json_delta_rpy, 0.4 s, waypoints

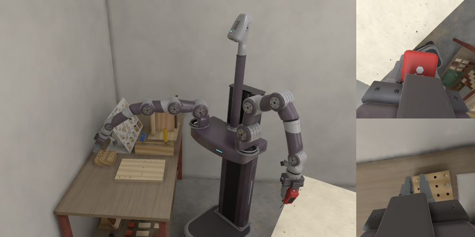R 590 -615 879, 37 -34 -86, -68 -73 0, 21. L 91 480 943, 0 0 -100, 77 -64 0, 46. Base. Camera 1192 934 1908, -58 -68 -45, -76 65 0

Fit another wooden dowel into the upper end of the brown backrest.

{"right": {"position": {"x": 3.5, "y": -1.1, "z": -50.9}, "rotation": {"roll": 0.1, "pitch": 0.5, "yaw": 0.5}}, "left": {"position": {"x": 0.1, "y": -0.1, "z": 1.0}, "rotation": {"roll": 0.1, "pitch": -0.1, "yaw": 0.0}, "grip": 0.38}}
